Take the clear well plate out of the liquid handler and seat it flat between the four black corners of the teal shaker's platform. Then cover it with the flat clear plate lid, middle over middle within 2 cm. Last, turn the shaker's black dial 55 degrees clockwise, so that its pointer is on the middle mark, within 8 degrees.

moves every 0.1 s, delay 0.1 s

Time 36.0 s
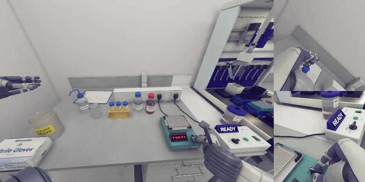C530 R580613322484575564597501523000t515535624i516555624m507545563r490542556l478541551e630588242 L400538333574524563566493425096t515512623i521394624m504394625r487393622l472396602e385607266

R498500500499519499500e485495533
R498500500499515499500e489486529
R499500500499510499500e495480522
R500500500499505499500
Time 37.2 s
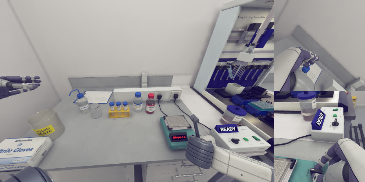C530 R580613322501577564600501497001t514534624i516555625m507545563r490542556l478542551e626578255 L400539333574524563566493425096t515512623i521394624m504394625r487393622l472396602e385607265

R518463497506503499500t501489500i499512500m500500502r500499502l500499501e513453494
R534465495510505499500t501479500i499524501m500499505r500497503l501498505e522450476
R547471494512504499500t501470500i499533501m500499504r500498506l500499504e525453461
R550477494511503499500t500475500i500527501m500499507r500499504l501498504e521459455
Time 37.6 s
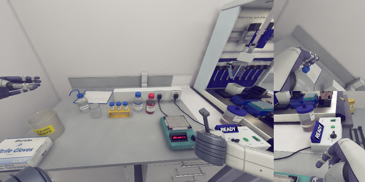C530 R590598322506570571600500493023t515520624i515572625m507544567r490540558l478540553e633559247 L400538333574524563566493425096t515512623i521394624m504394625r487393622l472396602e385606265

R541483496508502499500i500516500m500500506r500500503l500499504e517473460
R528489497505501500500r500500502l501499504
R514493499503500500500m500500503r500500502
Rr500500502
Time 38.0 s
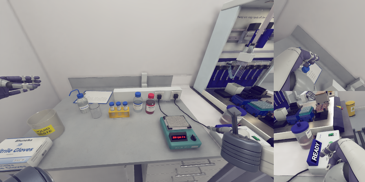C530 R603592321507562578600500491054t515500624i515594626m507544573r490540562l478539558e637553236 L400538333574524563566493425096t515512623i521394624m504394625r487393622l472396602e385607266

Rr500500502l500500501
Rr500500502
Rr500500502
hold
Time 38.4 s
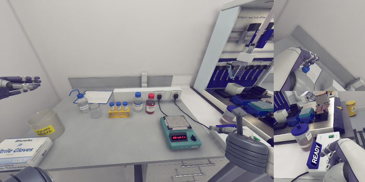C530 R605592320507561579600500491054t515499624i515594626m507543574r490540565l479539559e638553234 L400539333574524563566493425096t515512623i521394624m504394625r487393622l472396602e385607265

hold
hold
hold
hold
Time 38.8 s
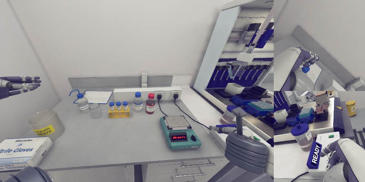C530 R605592320508561579600500491054t515499624i515594626m507543574r490540566l479539559e638553234 L400539333574524563566493425096t515512623i521394624m504394625r487393622l472396602e385607266

hold
hold
hold
hold
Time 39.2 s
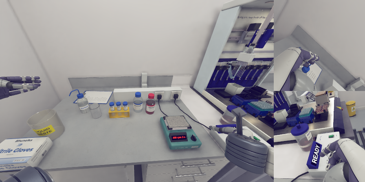C530 R605592320508561579600500491054t515499624i515594626m507543574r490540566l479539559e638553234 L400539333574524563566493425096t515512623i521394624m504394625r487393622l472396602e385607266

hold
hold
hold
hold
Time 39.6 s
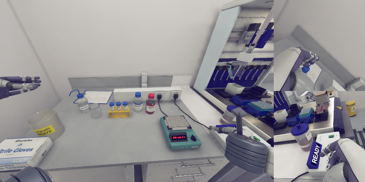C530 R605592320508561579600500491054t515499624i515594626m507543574r490540566l479539559e638553234 L400539333574524563566493425096t515512623i521394624m504394625r487393622l472396602e385607266

done
